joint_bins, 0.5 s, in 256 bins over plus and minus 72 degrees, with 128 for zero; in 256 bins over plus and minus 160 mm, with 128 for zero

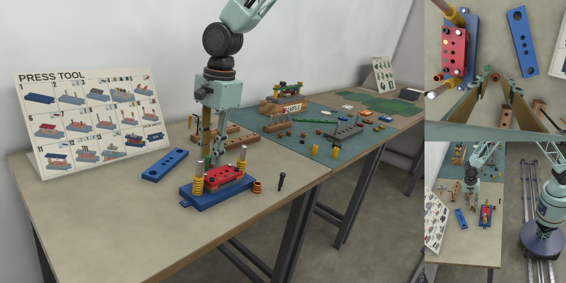R joints 8 37 109 0 35 -72, 752 -99 895, 0 0 -100, 90 -43 0, 40. Torso joints 73. Base. Camera 491 623 1292, 31 -85 -42, -92 -38 10

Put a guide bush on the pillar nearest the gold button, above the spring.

128 129 128 128 127 128 58 128 128 128 128
